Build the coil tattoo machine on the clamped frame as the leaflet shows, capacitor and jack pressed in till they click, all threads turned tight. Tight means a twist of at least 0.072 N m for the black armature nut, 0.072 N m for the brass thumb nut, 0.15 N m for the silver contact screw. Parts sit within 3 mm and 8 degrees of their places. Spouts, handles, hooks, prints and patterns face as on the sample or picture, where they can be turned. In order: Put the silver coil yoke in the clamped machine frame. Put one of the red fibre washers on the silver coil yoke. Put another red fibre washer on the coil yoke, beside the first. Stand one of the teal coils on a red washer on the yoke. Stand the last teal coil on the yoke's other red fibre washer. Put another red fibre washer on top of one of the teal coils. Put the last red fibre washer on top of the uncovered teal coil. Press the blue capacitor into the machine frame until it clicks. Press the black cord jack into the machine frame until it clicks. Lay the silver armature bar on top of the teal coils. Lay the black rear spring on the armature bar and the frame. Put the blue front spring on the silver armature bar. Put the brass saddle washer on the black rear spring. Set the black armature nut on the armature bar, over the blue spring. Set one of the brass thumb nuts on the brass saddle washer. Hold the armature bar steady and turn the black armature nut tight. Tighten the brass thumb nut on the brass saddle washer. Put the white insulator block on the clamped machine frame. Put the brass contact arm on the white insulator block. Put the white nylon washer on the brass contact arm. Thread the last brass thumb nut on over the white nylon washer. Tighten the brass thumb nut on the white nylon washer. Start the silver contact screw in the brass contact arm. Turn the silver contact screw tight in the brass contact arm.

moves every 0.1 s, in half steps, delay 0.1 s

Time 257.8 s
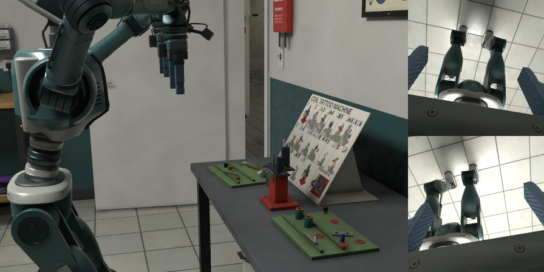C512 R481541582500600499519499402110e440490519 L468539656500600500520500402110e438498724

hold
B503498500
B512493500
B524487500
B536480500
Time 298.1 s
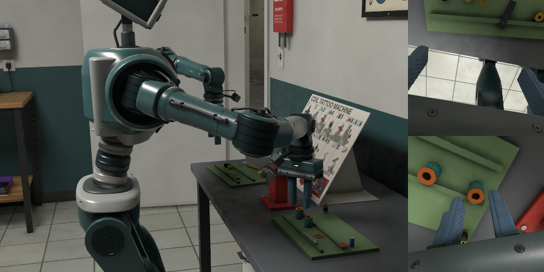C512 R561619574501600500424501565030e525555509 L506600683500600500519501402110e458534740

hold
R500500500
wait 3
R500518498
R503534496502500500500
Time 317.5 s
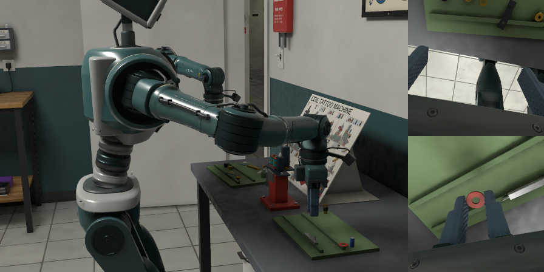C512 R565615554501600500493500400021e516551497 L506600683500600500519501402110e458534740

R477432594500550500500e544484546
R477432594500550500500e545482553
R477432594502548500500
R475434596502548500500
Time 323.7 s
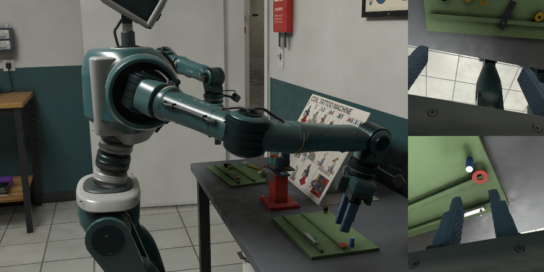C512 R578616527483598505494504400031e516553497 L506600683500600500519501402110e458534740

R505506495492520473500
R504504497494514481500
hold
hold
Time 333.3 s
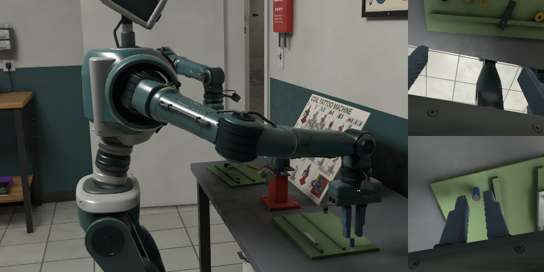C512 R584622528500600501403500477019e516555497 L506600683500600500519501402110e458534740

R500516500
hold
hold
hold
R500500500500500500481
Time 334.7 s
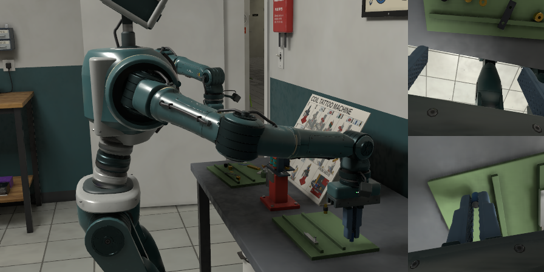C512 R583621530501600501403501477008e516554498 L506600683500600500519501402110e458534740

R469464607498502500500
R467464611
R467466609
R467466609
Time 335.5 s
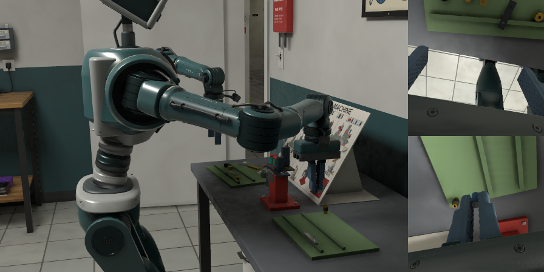C512 R570606574500600500402500479008e528553512 L506600683500600500519501402110e458534740

R467466609
R470466605500502500500
R473470593e526486574
R475478577e518488561
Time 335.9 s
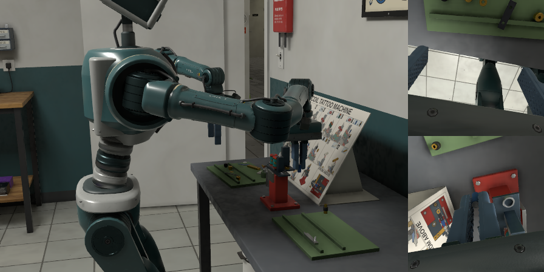C512 R563599597500600499402500479008e536552528 L506600683500600501519501402110e458534740

R483496552e509496538
R492512529
R499514510
R500506502
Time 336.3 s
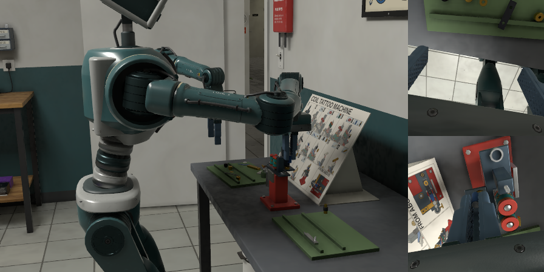C512 R560597609500600499402500480008e539551538 L506600683500600500519501402110e458534740

hold
hold
R493504505502500500500
R489508509
R491510507
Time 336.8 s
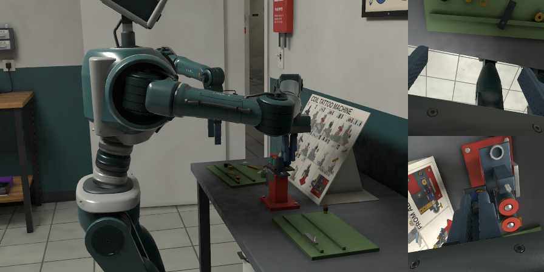C512 R559598610500600500402500480008e539552538 L506600683500600500519501402110e458534740

R498508502
R500510500
R500512500
hold
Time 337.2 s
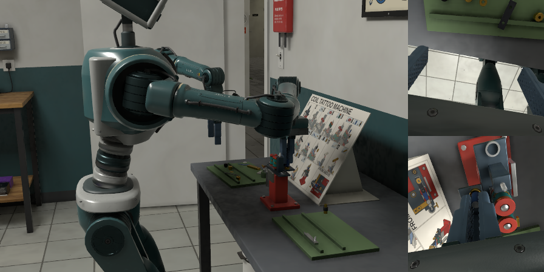C512 R558600611500600500402500480008e538553539 L506600683500600500519501402110e458534740

hold
hold
R502504502
hold
R504504503
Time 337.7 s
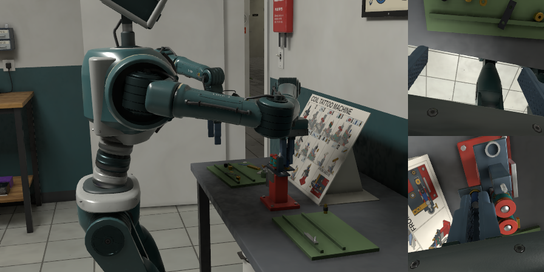C512 R558601611500600500402500480008e538553539 L506600683500600500519501402110e458534740

hold
hold
hold
R500504500
R500508500
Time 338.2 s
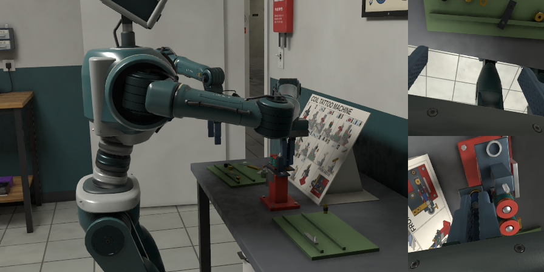C512 R558601611500600500402500480008e538553539 L506600683500600500519501402110e458534740

R500510500
R500510500
R500514500
R500518500
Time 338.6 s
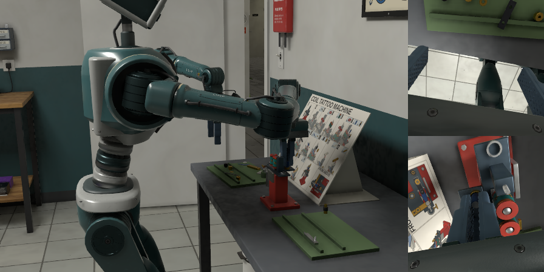C512 R559602611501600500402501480008e538553539 L506600683500600500519501402110e458534740

hold
hold
R500510500
R500506500
R500502500
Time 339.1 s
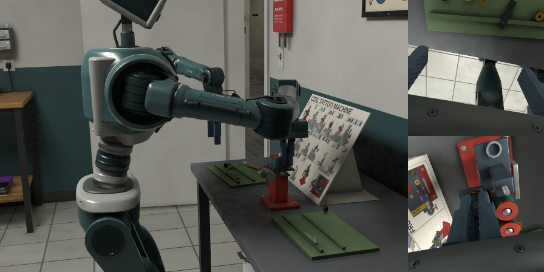C512 R558602611500600500402500480008e538554539 L506600683500600500519501402110e458534740

R500498500
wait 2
R500498500500502498510
R500498500500502498506
R500498500500500500500
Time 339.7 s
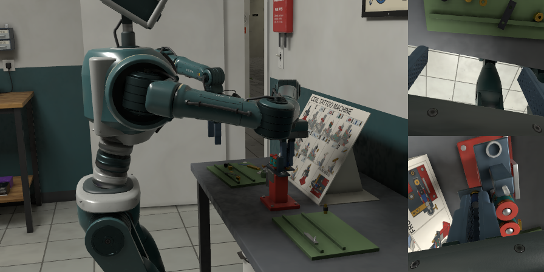C512 R558602611501600500402501481014e538553539 L506600683500600500519501402110e458534740

hold
R500488500
R500468500
R512468485
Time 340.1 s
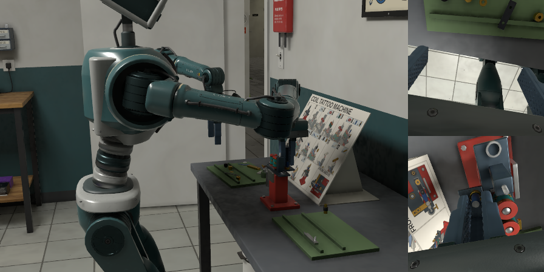C512 R558601611501600500402501480014e538553539 L506600683500600500519501402110e458534740

R534494458500498500500
R551526434
R560546425500498500500
R560556425500498500500
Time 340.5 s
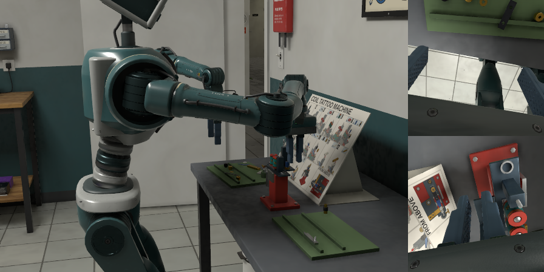C512 R564599603501600500402501479014e537552533 L506600683500600500519500402110e458534740

R560556427500496500500
R553552433
R546544442
R532540460500498498500
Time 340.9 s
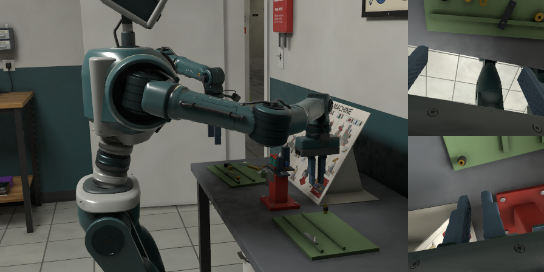C512 R578611586501600501403501477014e534556525 L506600683500600500519501402110e458534740

R517534480
R507524493
R502512498
hold
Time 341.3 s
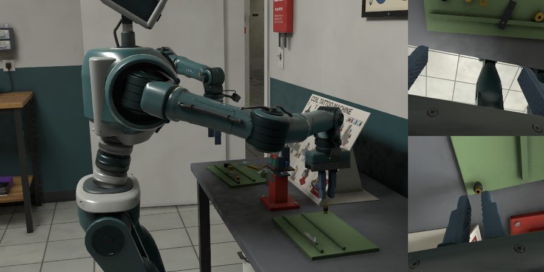C512 R582618582501600501403502477014e533558524 L506600683500600500519501402110e458534740

hold
hold
R498516498498500500507
R494534497
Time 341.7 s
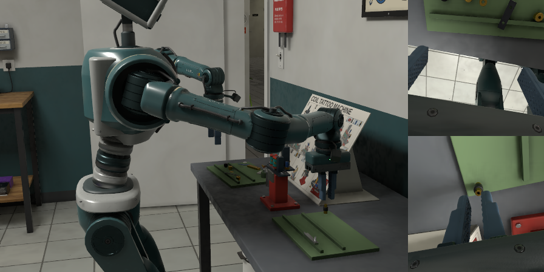C512 R582618582502600501403502477014e533558524 L506600683500600500519501402110e458534740

R494538497
R498530500
R500516500
hold
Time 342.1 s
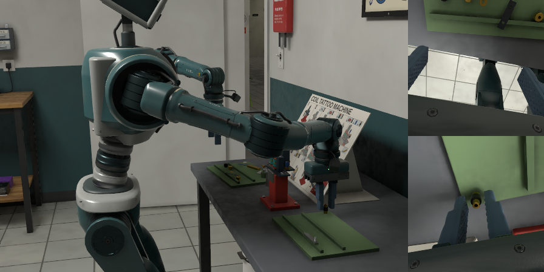C512 R581625581502600500403501477021e533560524 L506600683500600500519501402110e458534740

hold
R500500500500500500478
hold
hold
hold
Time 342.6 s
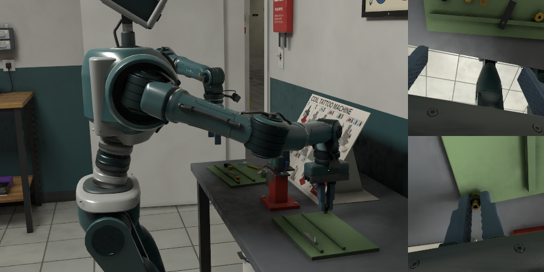C512 R581625581502600500403502477012e532561525 L506600683500600500519501402110e458534740

hold
hold
R496476503
R485450508
R459432521500502500500
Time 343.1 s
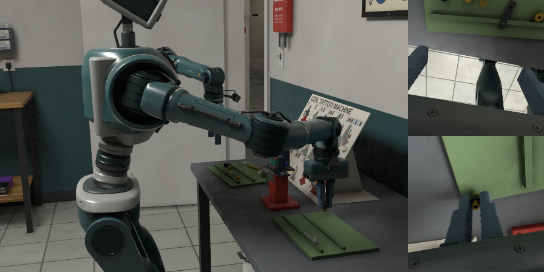C512 R580622582502600500403502476011e533560524 L506600683499600500519501402110e458534740

R433426533
R420422540500504500500
R418424539
R427434535500504502500
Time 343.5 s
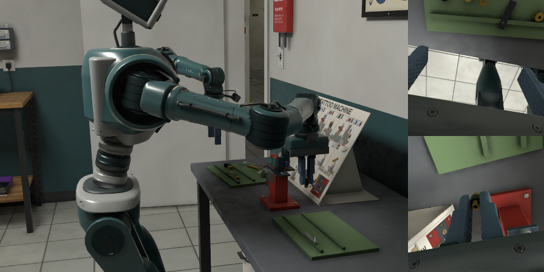C512 R566607589502600500402502479011e533555522 L506600683500600500519501402110e458534740

R439448530
R457472522
R474496513
R489506505
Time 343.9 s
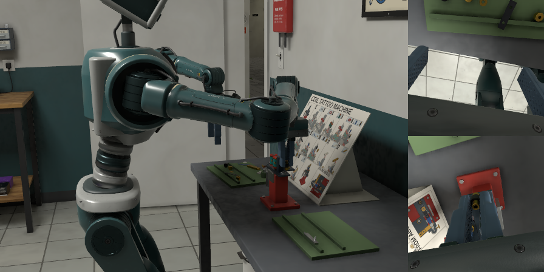C512 R555598595501600500402501480011e534552523 L506600683500600500519500402110e458534740

hold
hold
hold
R497502510500502500500
R494504515
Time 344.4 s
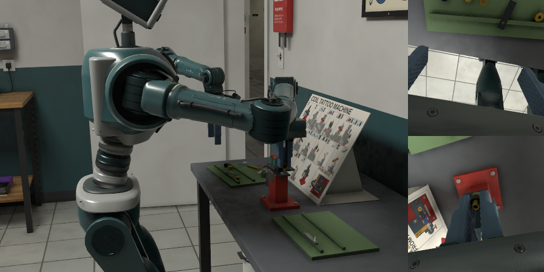C512 R554599595501600500402501480011e534552523 L506600683500600500519501402110e458534740

R496506512
R499508504
R500510500
R500510500
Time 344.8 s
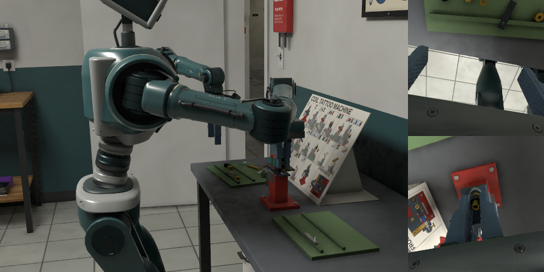C512 R553600597501600500402501481011e535553525 L506600683500600500519501402110e458534740

hold
R500506500
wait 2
R502504498
R504502499
hold
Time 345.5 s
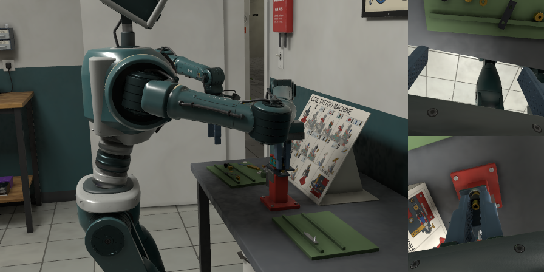C512 R553600597501600500402501481011e535553525 L506600683500600500519501402110e458534740

R502504498
hold
hold
hold
